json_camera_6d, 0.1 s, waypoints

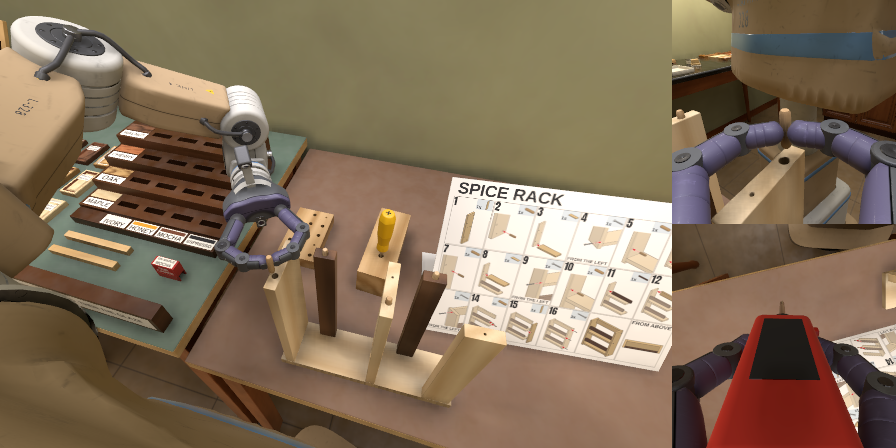R 385 177 273, 0 67 74, -86 -38 35, 34, tips 0 -27 145, 0 24 146. L -77 51 389, 32 70 -65, -95 23 -22, 2, tips 0 11 130, 0 -8 131. Base. Camera 617, 0 -67 -74
{"right": {"position": [0.385, 0.177, 0.273], "rotation": [-0.516, 0.637, -0.573, -0.857, -0.382, 0.347], "gripper": 0.034, "thumb": [0.000, -0.027, 0.145], "index": [0.000, 0.024, 0.146]}, "left": {"position": [-0.077, 0.051, 0.389], "rotation": [0.003, -0.681, -0.732, -0.948, 0.230, -0.218], "gripper": 0.002, "thumb": [0.000, 0.011, 0.130], "index": [0.000, -0.008, 0.131]}, "base": [0.000, 0.000, 0.000]}

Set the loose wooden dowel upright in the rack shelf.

{"right": {"position": [0.385, 0.177, 0.273], "rotation": [-0.520, 0.637, -0.569, -0.854, -0.384, 0.351], "gripper": 0.020, "thumb": [0.000, 0.012, 0.126], "index": [0.000, -0.028, 0.109]}, "left": {"position": [-0.077, 0.052, 0.390], "rotation": [0.005, -0.679, -0.735, -0.949, 0.230, -0.218], "gripper": 0.000, "thumb": [0.000, 0.008, 0.128], "index": [0.000, -0.004, 0.127]}, "base": [0.000, 0.000, -0.001]}
